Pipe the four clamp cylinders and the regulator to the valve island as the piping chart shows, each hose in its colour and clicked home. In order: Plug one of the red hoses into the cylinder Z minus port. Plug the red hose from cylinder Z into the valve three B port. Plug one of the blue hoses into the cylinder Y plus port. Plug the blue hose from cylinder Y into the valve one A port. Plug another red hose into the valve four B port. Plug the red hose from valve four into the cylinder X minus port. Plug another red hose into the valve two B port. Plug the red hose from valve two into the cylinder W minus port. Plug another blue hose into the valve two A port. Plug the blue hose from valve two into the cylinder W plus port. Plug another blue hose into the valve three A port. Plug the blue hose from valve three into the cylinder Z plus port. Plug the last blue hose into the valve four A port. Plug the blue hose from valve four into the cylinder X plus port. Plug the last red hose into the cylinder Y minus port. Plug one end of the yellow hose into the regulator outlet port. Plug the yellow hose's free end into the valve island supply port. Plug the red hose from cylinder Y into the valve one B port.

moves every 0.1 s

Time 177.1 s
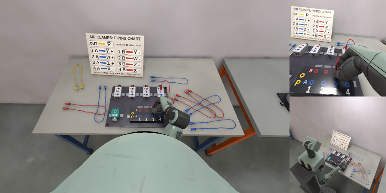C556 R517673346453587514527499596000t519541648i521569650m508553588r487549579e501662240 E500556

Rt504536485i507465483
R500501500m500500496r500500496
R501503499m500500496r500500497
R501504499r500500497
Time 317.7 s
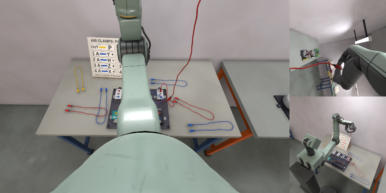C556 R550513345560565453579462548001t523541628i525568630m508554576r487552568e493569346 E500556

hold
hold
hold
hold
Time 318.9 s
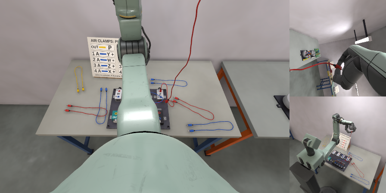C556 R550513345560565453579462548001t523541628i525568630m508554576r487552568e493569346 E500556

hold
hold
hold
hold
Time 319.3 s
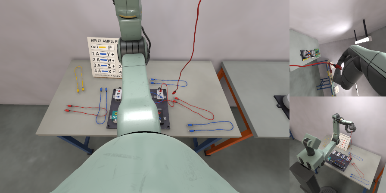C556 R550513345560565453579462548001t523541628i525568630m508554576r487552568e493569346 E500556

hold
hold
R501500501
R504500503500499500500
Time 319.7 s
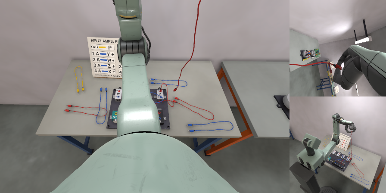C556 R550513346560565453579462548001t523541628i525568630m508554576r487552568e493569346 E500556

R512500509500497500500
R519501515500496500500
R523504518500495501500
R525506519500494501500
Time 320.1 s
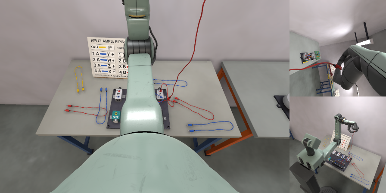C556 R557514352562565456577462552001t523541628i525568630m508554576r487552568e500569346 E500556

R525509519500494501500
R525511520500493501500
R528512523499493501500
R532513525499492501500
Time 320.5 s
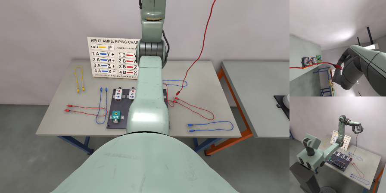C556 R567518360564566460573464558001t523541628i525568630m508554576r487552568e510572346 E500556

R535514528500491502500
R538514530500491502500
R540513531499490501500
R541513532499489501500
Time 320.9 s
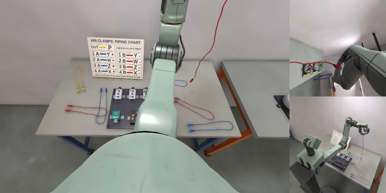C556 R586524375567566468565468569001t523541628i525568630m508554576r487552568e524574343 E500556

R541513533500489501500
R541513533500490501500
R540513532500490501500
R537513529500490501500
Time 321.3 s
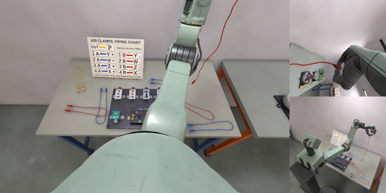C556 R604530390570567476555471578001t523541628i525568630m508554576r487552568e536573340 E500556

R534513527500491501500
R530514525500491500500
R525514523499492500500
R520515520499493500500
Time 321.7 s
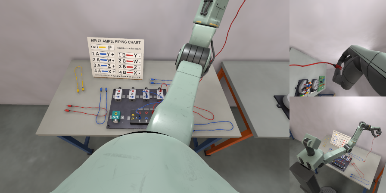C556 R618537401571568482546474585001t523541628i525568630m508554576r487552568e545572337 E500556

R513517518500493500500
R508520515501493500500
R501522513501494500500
R496525511500495501500
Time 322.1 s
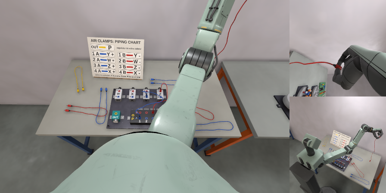C556 R622546409572569489539474589001t523541628i525568630m508554576r487552568e547576335 E500556

R491527509500496501500
R488530506501496502500
R481532503501496503500
R475534500500497503500i501490495
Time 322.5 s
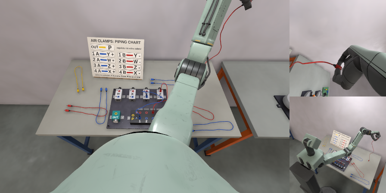C556 R616559412570571494534475591001t523541628i525568630m508554576r487552568e544587334 E500556

R466535498500498503500
R458535497500498504500
R453536497499497505500
R452536497499497504500
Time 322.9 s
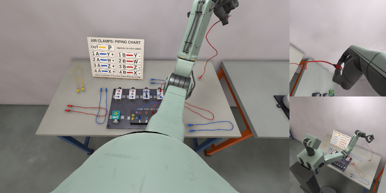C556 R598575411567574497530476592001t523541628i524568630m508554576r487552568e535603331 E500556

R453536497499497504500
R454536496499497505500
R456535494499496507500
R459535491499494508500
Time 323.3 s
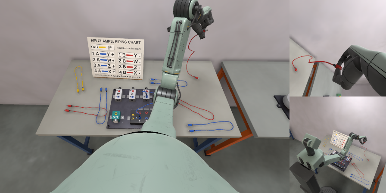C556 R578591409562579501526478594001t523541628i524568630m508554576r487552568e525617326 E500556

R464535487499493510500
R469535483498492512500
R474535481497490514500
R479536481497490515500
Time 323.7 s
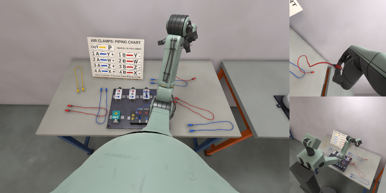C556 R562607402548588507516484597001t523541628i524568630m508554576r487552568e522628318 E500556

R488536481497491514500
R496537482497492512500
R506537483497493510500
R516538484497494509500
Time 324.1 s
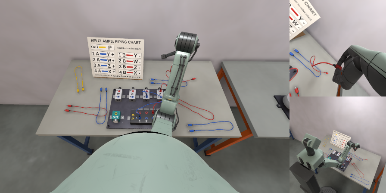C556 R559624394531595508506490599001t523541628i524568630m508554576r487552568e526637307 E500556

R523539485498495508500
R528540486498496507500
R529539487498496506500
R529539488499496506500
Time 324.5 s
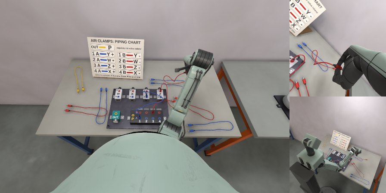C556 R570642388520598507500493600001t523541628i524568630m508554576r487552568e532643297 E500556

R529541491499497506500t500509497i502490494
R529541494498497505500
R529542498498496505500
R529542500498496505500
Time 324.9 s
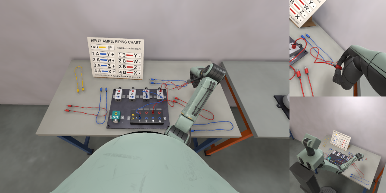C556 R581658385512599505495496600001t522541628i525568630m508554576r487552568e538644291 E500556

R529543502498496505500
R529542503498497505500
R529539503499497504500
R528535503499498503500
